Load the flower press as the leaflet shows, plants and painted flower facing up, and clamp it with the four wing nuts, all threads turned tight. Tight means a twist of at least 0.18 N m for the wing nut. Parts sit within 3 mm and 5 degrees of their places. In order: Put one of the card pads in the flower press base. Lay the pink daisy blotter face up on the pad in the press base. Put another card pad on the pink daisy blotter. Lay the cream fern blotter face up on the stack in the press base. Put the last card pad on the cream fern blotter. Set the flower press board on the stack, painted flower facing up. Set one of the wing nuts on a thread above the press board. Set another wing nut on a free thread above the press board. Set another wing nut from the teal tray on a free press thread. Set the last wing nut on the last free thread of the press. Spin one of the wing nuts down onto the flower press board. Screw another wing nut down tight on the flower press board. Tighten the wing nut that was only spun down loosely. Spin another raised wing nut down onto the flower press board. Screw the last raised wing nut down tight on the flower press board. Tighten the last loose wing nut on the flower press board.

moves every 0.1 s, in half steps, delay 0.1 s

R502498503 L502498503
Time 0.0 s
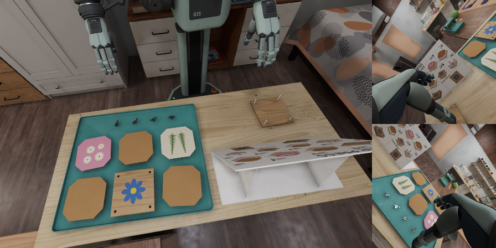C559 R440587364500600500521500402080t513490603i518589604m503590605r489590602e476511426 L545575352500600500478500598081t513510603i518411604m503411605r489410602e568514441

Lm500501500
Li498500500m500516499r500509501
Li496500500m500537488r500536496
Li496500500m501548468r502554473
Li497500500m502537463r502545457
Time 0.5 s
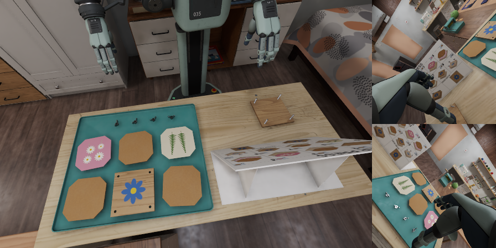C559 R440587364500600501521501402080t513490603i518589604m503590605r489590602e476511426 L545575352500600500478500598074t513510603i515411604m503437600r489432602e568514441

Lm502517472r502522461
Lm501504487
Lm500501494r500501493
Lm500500496r500500496
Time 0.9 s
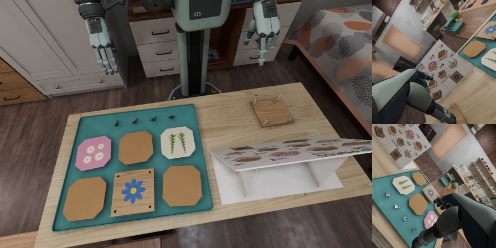C559 R440587364500600501521500402080t513490603i518589604m503590605r489590602e476511426 L545575352500600500478500598061t513510603i513411604m505463566r491467559e568514441

Rm500499500
Ri498500500m500484499r500491501 Lr500499498
Ri496500500m500463488r500464495
Ri496500500m501452468r502446473
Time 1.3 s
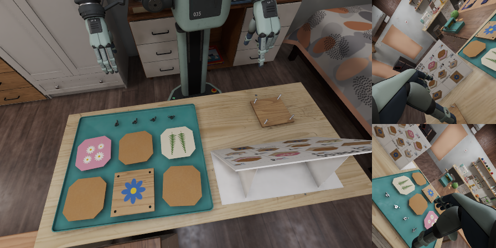C559 R440587364500600501521501402080t513490603i517589604m503581605r489585603e476511426 L545575352500600500478500598061t513511603i513411604m505463563r491466556e568514441

Ri497500500m502463463r502455456
Rm502483472r502479460
Rr501496477
Rm500498494
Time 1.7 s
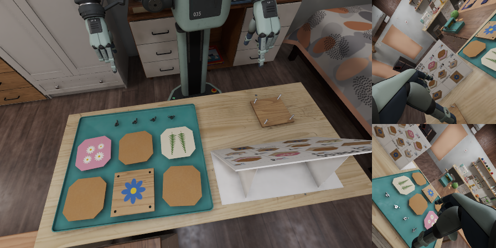C559 R440587364500600501521500402061t513490603i513589604m505537568r491534560e476511426 L545575352500600500478500598061t513511603i513411604m505463563r491466556e568514441

Rm500500496r500500497
B501497500
B503491498
L498500501 B506481496
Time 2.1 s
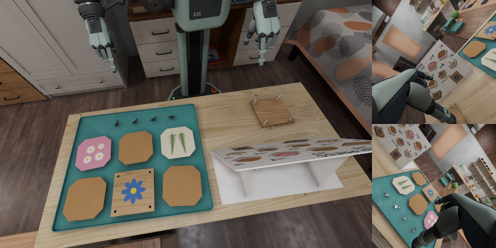C559 R440586364500600500521500402061t513489603i513589604m505537563r491534556e476511426 L545575352500600500478500598061t513511603i513411604m505463563r491466556e567514440

B509472495
B511463494
B513456492
B515450491
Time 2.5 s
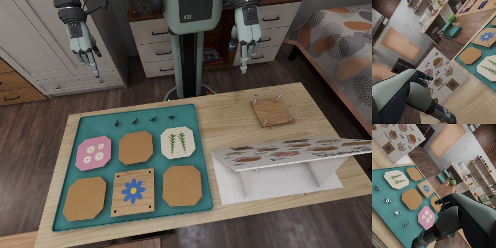C559 R425587358500600501519501402061t513489603i513589604m505537563r491534556e464511420 L530576344500600500480500598061t513511603i513411604m505463563r491466556e556514434

B517445490
B518442489
B518440489
B518440489
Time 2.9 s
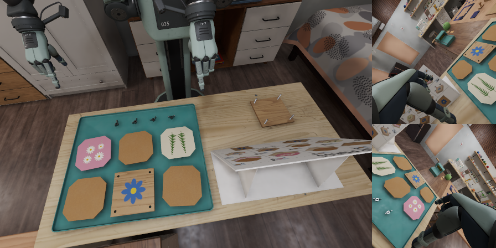C559 R398587348500600501516501401061t513489603i513589604m505537563r491534556e440511410 L502576331500600500483500599061t513511603i513411604m505463563r491466556e532514420

B518441489
R501498504 B517443490
B516447491
B514453492
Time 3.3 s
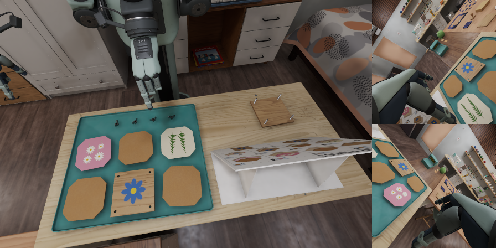C559 R369587339501600501513501401061t513489603i513589604m505537563r491534556e414511399 L473576319500600500486500599061t513511603i513411604m505463563r491466556e506514406

B512460493
B510467494
B508476495
B505485497
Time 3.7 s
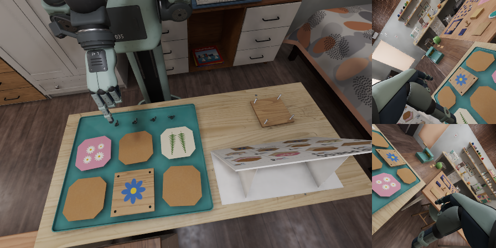C559 R351587333501600501510500401061t513489603i513589604m505537563r491534556e395511392 L454575311500600500488500599061t513511603i513411604m505463563r491466556e488514398

hold
hold
hold
hold
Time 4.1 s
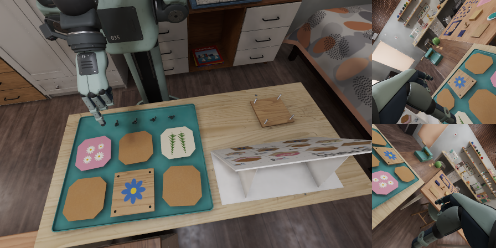C559 R348587333500600501510501401061t513489603i513589604m505537563r491534556e391511391 L451575310500600500489500599061t513511603i513411604m505463563r491466556e484514396

hold
hold
hold
hold
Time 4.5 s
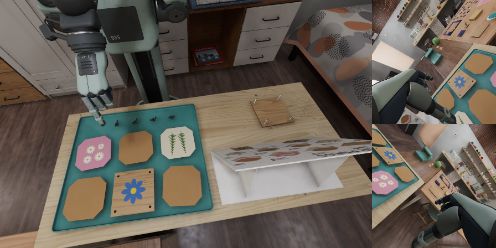C559 R348587332500600501510501401061t513489603i513589604m505537563r491534556e391511390 L451576310500600500489500599061t513511603i513411604m505463563r491466556e483514395

hold
R515516480499500496500t500503501i500497501 L495520491499500506500t500497501i500503501
R529536456500500490500t500507501i500494501 L486544476499500511500t500493501i500506501
R539550439503500488500t500510501i500491501 L482562464500500513500t500490501i500509501
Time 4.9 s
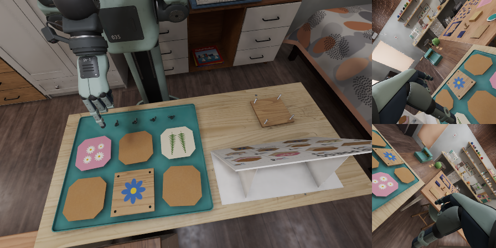C559 R350589330503600500510500401059t513491604i513587604m505537563r491534556e390512389 L450579309497600500489500599059t513509604i513413604m505463563r491466556e484515394

R544556430503500485500t500511500i500490500 L481570459498502514500t500489500i500510500
R547558430500500484500t500511500i500490500 L480572462497502515500t500489500i500510500
R549556433500500484500t500511500i500494500 L480568465498500517500t500489500i500506500
R549556433500500484500t500506500i500494500 L480568465498500517500t500494500i500506500
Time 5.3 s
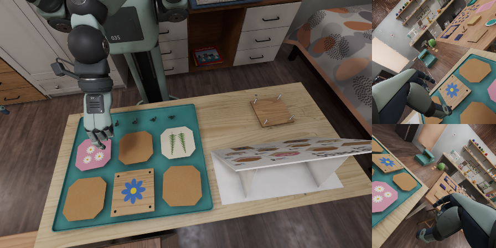C559 R360602314514599503510501401039t513504604i513575605m505537563r491534556e387518378 L445594299486599499490500599039t513496604i513425605m505463563r491466556e485522384

R548556432500500484500t500502500i500498500 L479570460498500517500t500498500i500502500
R545558431500502484500t500501500i500498500m500500499r500500499 L479570460498500517500t500499500i500502500m500500499r500500499
R545558431500502484500t500499500i500498500r501500500e486560447 L479570460497502515500t500501500i500502500
R547556430500500484500r501500500e485568448 L480570462497502515500
